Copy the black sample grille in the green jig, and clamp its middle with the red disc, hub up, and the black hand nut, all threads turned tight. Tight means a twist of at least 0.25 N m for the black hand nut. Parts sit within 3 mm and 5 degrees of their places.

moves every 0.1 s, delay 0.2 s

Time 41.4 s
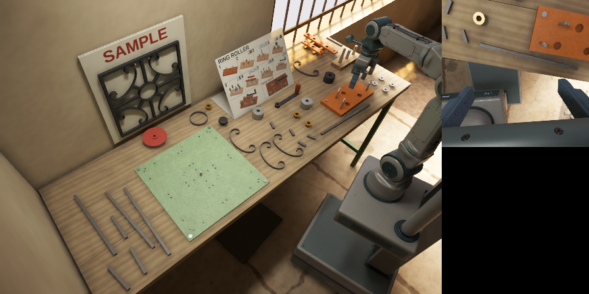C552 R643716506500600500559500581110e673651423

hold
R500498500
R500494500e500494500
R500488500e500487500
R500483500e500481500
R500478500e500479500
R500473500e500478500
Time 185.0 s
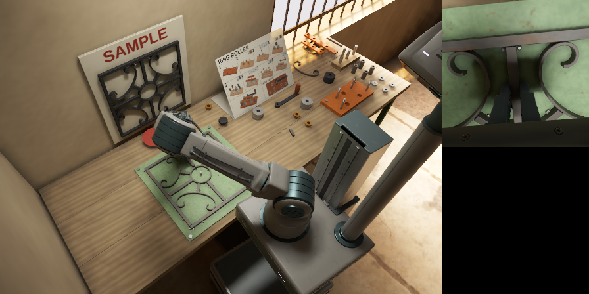C552 R466780451502600498578500562011e470662387

hold
R500500500
hold
hold
R500501500500500500510
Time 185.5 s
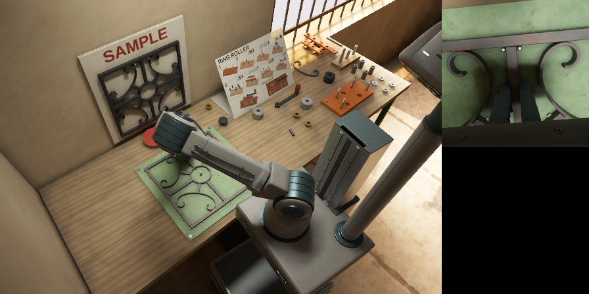C552 R466781452500600501578499562011e470661387

R500501500500500500508
R500500500
hold
R500495500
R500488500
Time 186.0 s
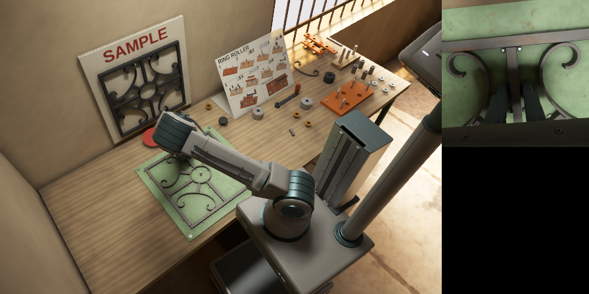C552 R466781452500600501578499562019e470661387

R497477499500498500500
R491467498500495500500e505484486
R483463496500492500500e505484483
R475463495500488500500e504486484
R474469495499488500525
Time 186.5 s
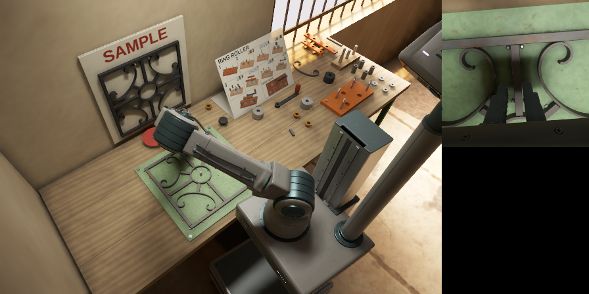C552 R464770451500600501575499566019e473655382

R479479496499490500500
R487488497500493500500
R494495499
hold
hold
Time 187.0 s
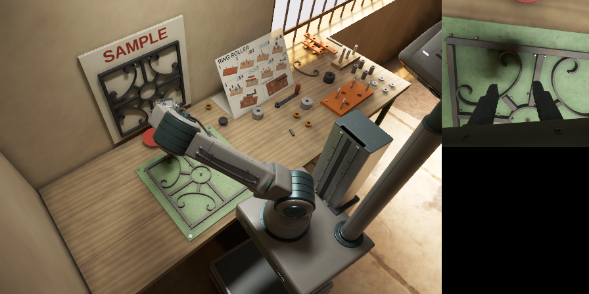C552 R453759449500600500563500578044e474651378

hold
hold
hold
B499500500
B495500500
B489500500
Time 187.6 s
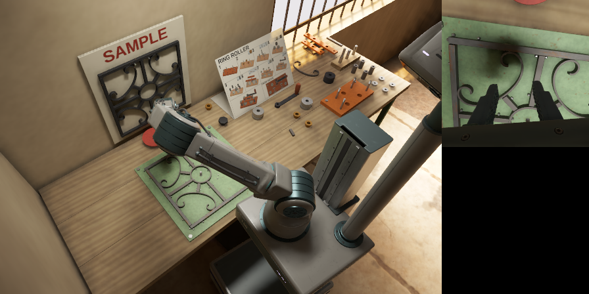C552 R454759449500600500563500578044e474651378

B482500501
B476500503
B470500504
B464500504
B459499504
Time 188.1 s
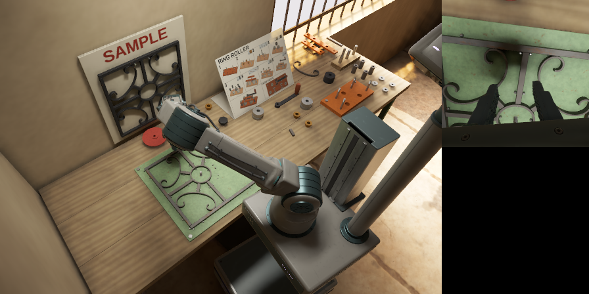C552 R462759455500600500564500577044e482651384

B454499504
B449499503
B444499500
B440499500
B436499499
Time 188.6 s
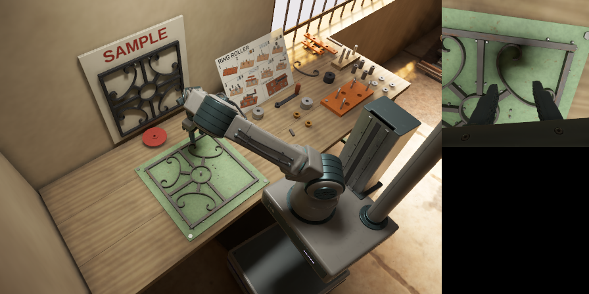C552 R483759467500600500563500577044e503651396

B433499499
B430500498
B427500498
B425500498
B424500499
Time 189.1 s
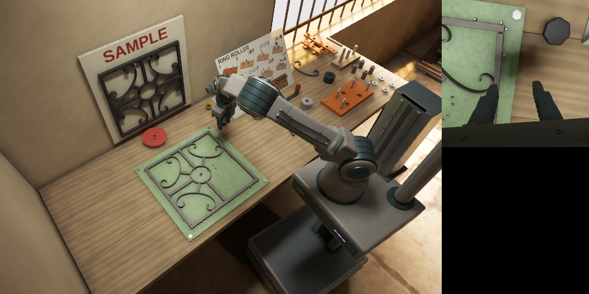C552 R513759486500600500564500577044e533651414

B423500498
B422500498
B422500499
B423500499
B424500499
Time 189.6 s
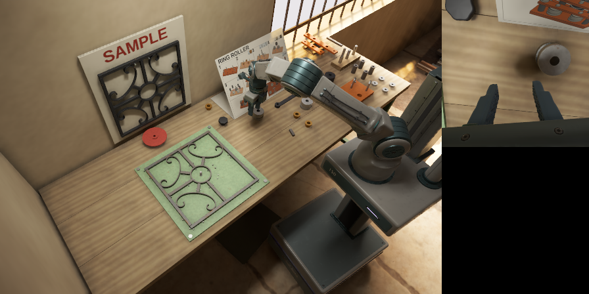C552 R548759507500600500564500577044e567651435

B425500498
B427500498
B429500499
B432500499
B436500499
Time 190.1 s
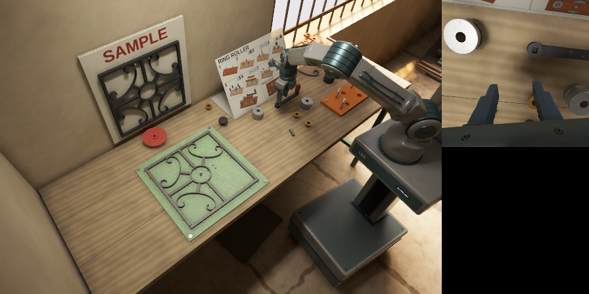C552 R581759527500600500564500577044e600651455

B440500499
B444500499
B448500499
B453500499
B458500499
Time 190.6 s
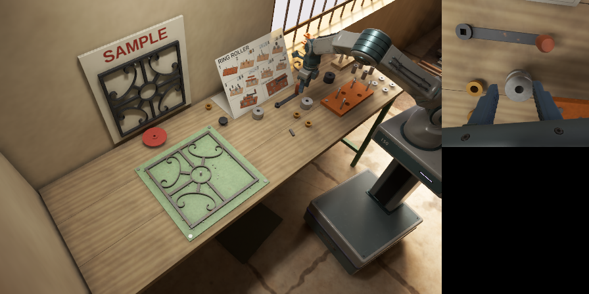C552 R608759543500600500564500577044e627651471

B464500500
B470500500
B476500500
B482500500
B488500500
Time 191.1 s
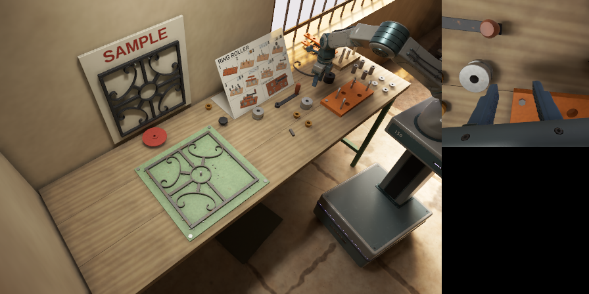C552 R624759552500600500564500576044e642651481

B493500500
B494500494
B487500482
B476501465
R502499503 B464501449
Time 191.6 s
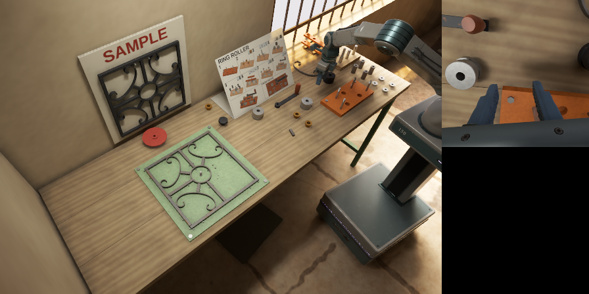C552 R629759556500600500566500575044e647651485

B455502437
B449503430
R502500500 B446504425
B446504426
B449503431
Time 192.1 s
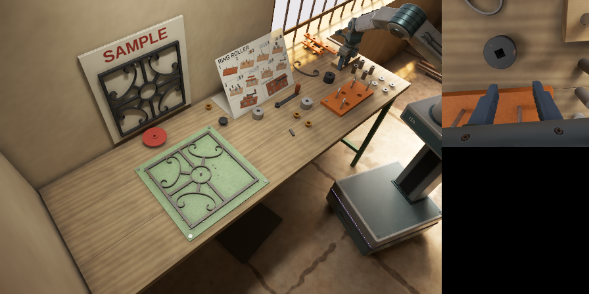C552 R672759588500600500581500559044e673651514

B455503440
B464502452
B474501466
R497500499 B486501484
B500500491
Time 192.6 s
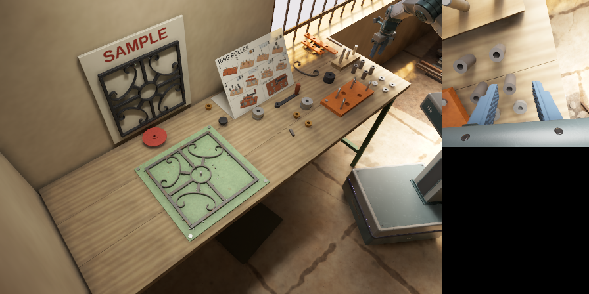C552 R716759608500600500591500541044e702651536

R497500499 B515500485
R499500500 B530500469
B543498452
B553497438
B560496431
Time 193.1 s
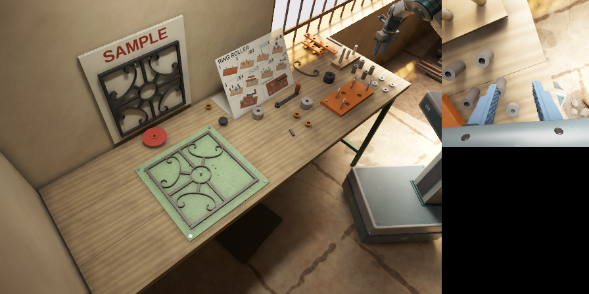C552 R716759612500600500594500534044e697651541

B564496431
R501500500 B564496431
B560496435
R501500500 B552497442
B542498455
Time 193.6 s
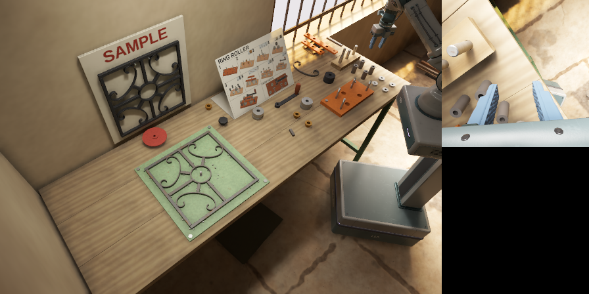C552 R717759626500600500599500510044e681651561

R500500500 B529499471
R500500500 B514499486
R500500499
R500499499
hold
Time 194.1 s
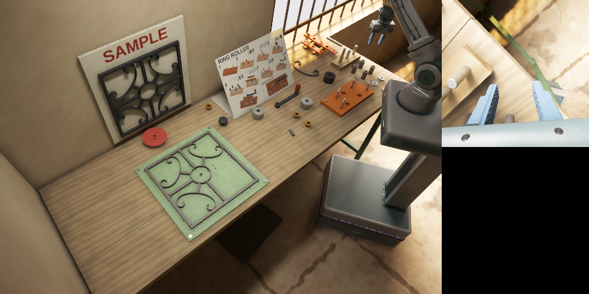C552 R718759632500600500600500501044e676651571

hold
hold
hold
R493500506500497500500
R485500514500492500500
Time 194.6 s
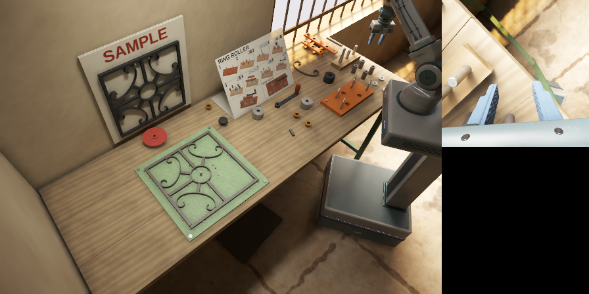C552 R717759631500600500600500501044e675651570

R474499525500486500500
R465499534500482500500
R459499540500479500500
R456500542500477500500e495527512
R456501542500477500500
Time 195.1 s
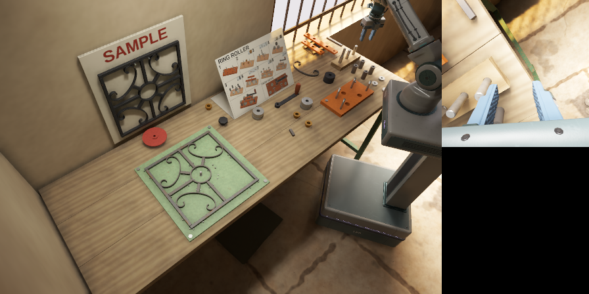C552 R704758645500600500597500526044e674657573

R457504540501478500500
R462511536501480500500
R470519530501484500500
R481523519500490501500
R492521509500495501500
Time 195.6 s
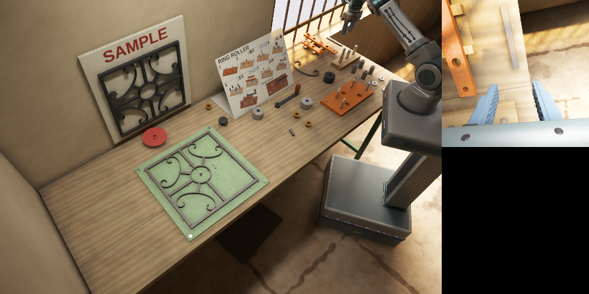C552 R683763665501600500581499559044e675675582

R498513503
R499505501
hold
hold
R498504504501500500480
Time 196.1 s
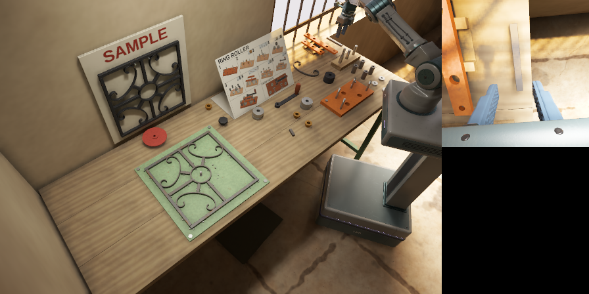C552 R681769668500600500578500563044e677681584

R495509509
R493517513500499500500
R493522514
R496523509
R498520503
R499516500
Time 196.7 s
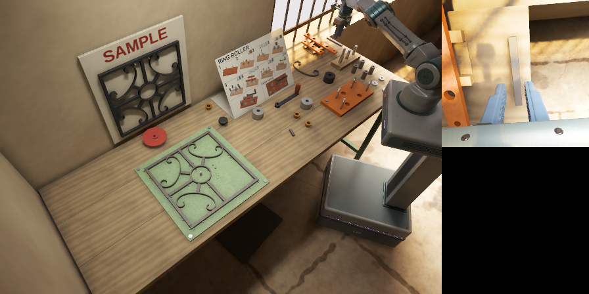C552 R679776673500600500577500563024e682694588

R499513500
R500509501
R500505500
hold
R500500500
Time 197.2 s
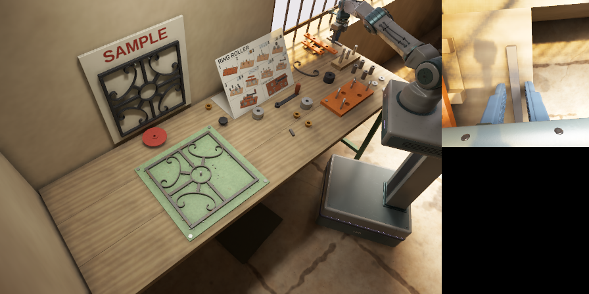C552 R678783673500600500577500563024e683699589

hold
hold
R500500500500500500476
hold
hold
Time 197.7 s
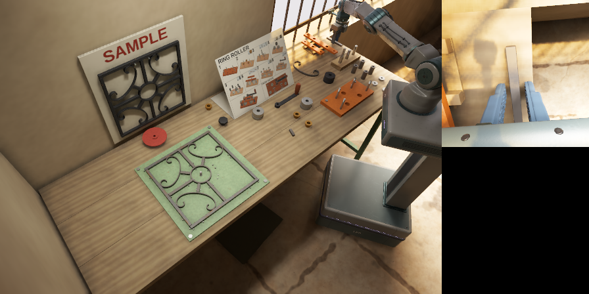C552 R678783673500600500577500563015e683699589

hold
R500498500
R500490500
R500478499
R499464497501502500500
R497456493500505500500e484466490
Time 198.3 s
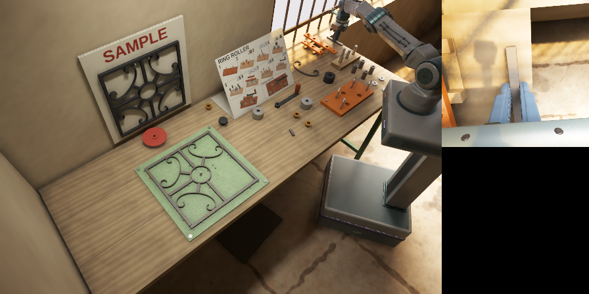C552 R678779673500600500577500563011e682696588

R493451486500511499500e478459485
R490453478499518499500e475455478
R486460468500526500500e469452471
R482471460500532500500
R480479456499536500500
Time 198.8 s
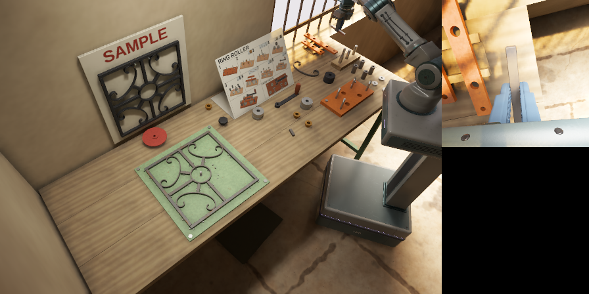C552 R674757665500600501591499542011e671674579

R479484455499538500500
R480486454499538500500
R479486454499538500500e470479459
R479486454499538500500
R479487455499538500500
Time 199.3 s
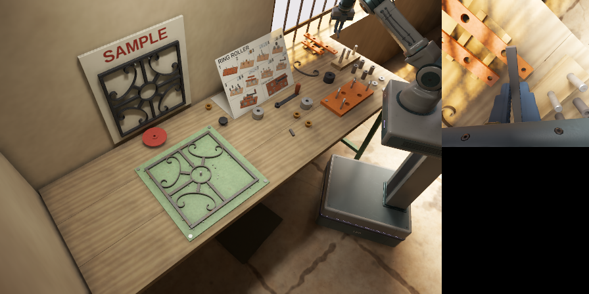C552 R664748642500600501597500477011e654658559

R481487457500537500500
R482487460500534500500
R486490468499526500500e485494468
R490493478499518500500e489498478
R495497489499510499500e495499489
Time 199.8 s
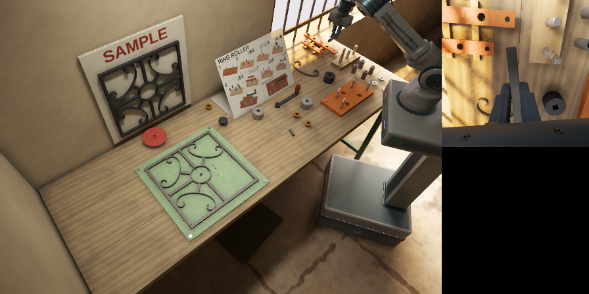C552 R654741621500600501566501425011e644650539

Re499499497
R500500500500500500500
hold
B499500501
B495500509
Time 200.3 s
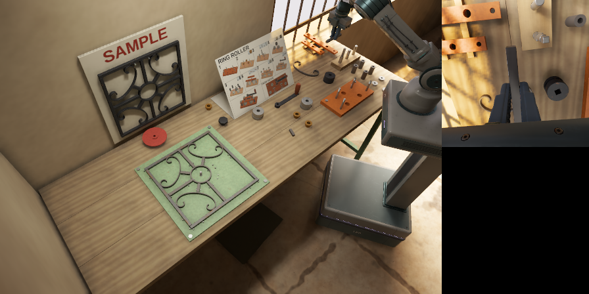C552 R652741618500600501560500420011e643650536

B486500525
R500499499 B476499542
R500498498 B468499552
B463499556
B462499560
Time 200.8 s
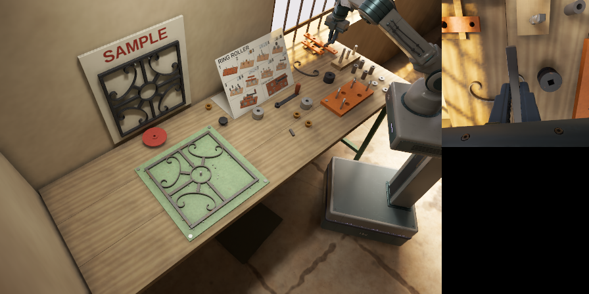C552 R646741605500600501569500428011e646650522

B463499562
B467499557
B474500545
B483500529
B494500512
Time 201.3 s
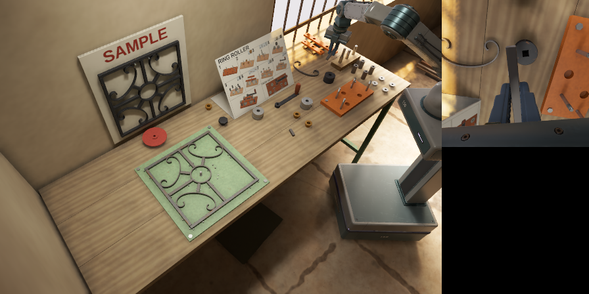C552 R642741581500600501583500444011e660650500

R500501501 B504501508
R500500501 B513501516
R499500500 B521501532
B530502546
R498500498 B538503557
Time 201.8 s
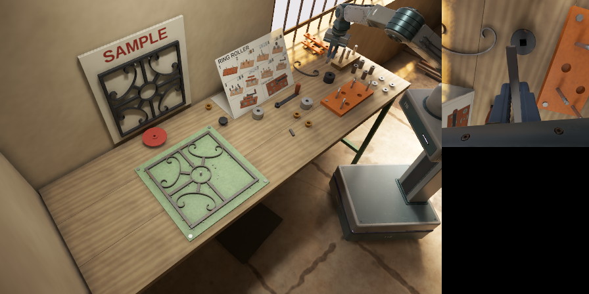C552 R635741576500600500585500448011e657650496

B545504565
B551504570
B556505575
B560505579
B562506582
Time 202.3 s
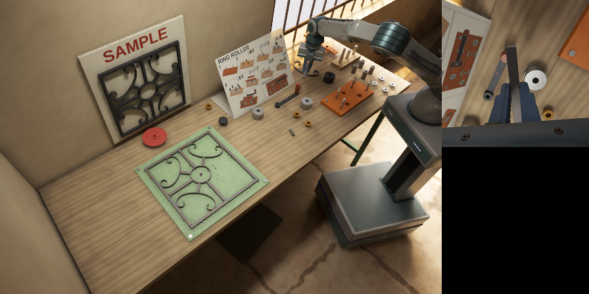C552 R595741544500600501595500469011e634650470

R500499499 B563506582
B563506582
B561506579
B558505575
B554505569
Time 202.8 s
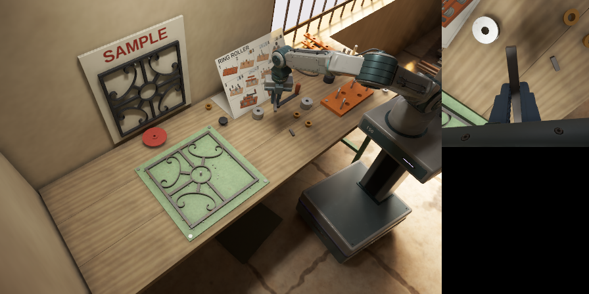C552 R554741487500600501600500498011e614650429

B549504561
B543503553
R501499501 B535503542
B527502533
B519502522
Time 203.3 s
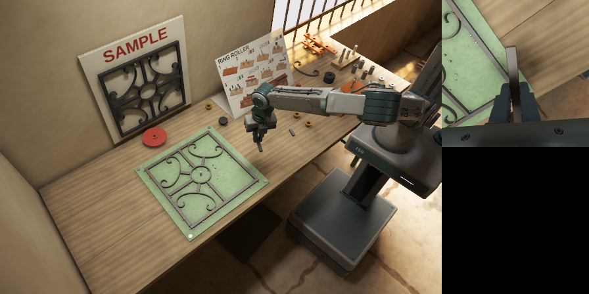C552 R536741439500600501598500520011e607650396

R501499502 B510501510
hold
hold
R500499501
hold
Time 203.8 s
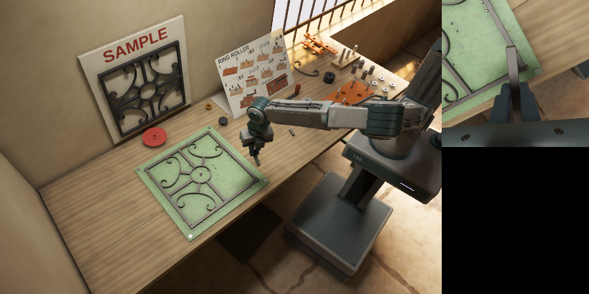C552 R533741431500600500597500524011e605650390

hold
hold
hold
hold
hold
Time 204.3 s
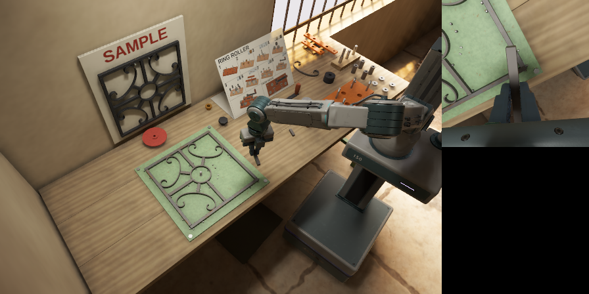C552 R533741430500600500597500524011e606650389

R499500501500501500500 B500500500
R495504503499505500500
R489510506499512500500
R480519511498521500500
R472526514497529500500
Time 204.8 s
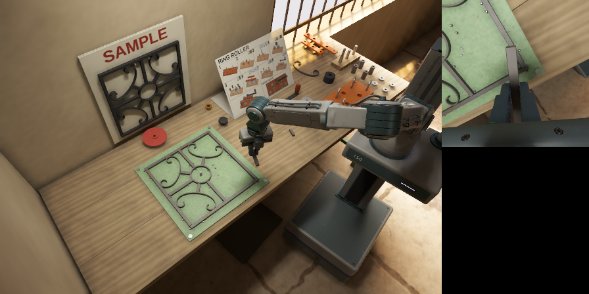C552 R531743431500600500599500517011e603652390

R467530518497534500500
R465532519497536501500e468539519
R464532519497537502500e471540520
R464532519497537502500
R466532518497535502500
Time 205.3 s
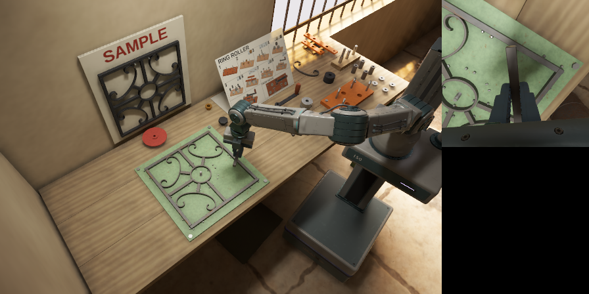C552 R515758440498600495591500459011e588670399

R469533517498531503500
R478529512499522502500
R487523506499513502500
R495512502
R498503501500502501500
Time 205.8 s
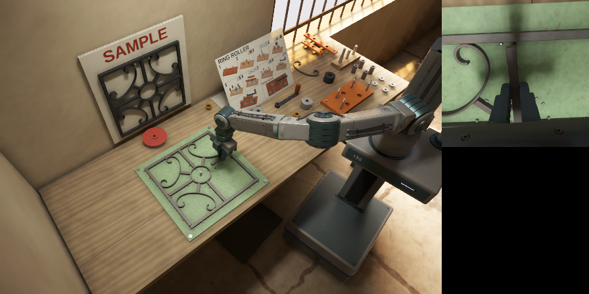C552 R502774448493600494563500423011e579686410

hold
hold
R499503500
R498507501
R499508501
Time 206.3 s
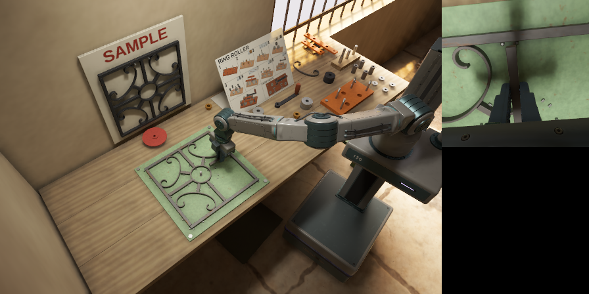C552 R501775448492599494562501421011e579686410

R500507501
R500505500
R501504501
R501502501
R502502502500500499500
